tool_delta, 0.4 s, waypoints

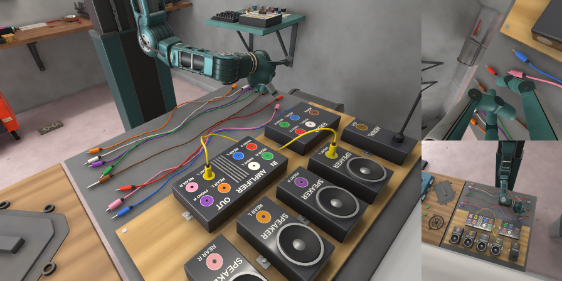R 175 371 743, 49 77 42, -59 64 -50, 27, tips 0 30 107, 16 9 153, -15 9 152. Base. Camera 436, -5 61 79, 100 8 0

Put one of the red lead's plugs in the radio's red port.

R500498565500499499499t500500500i500500500m500500500 B500500500
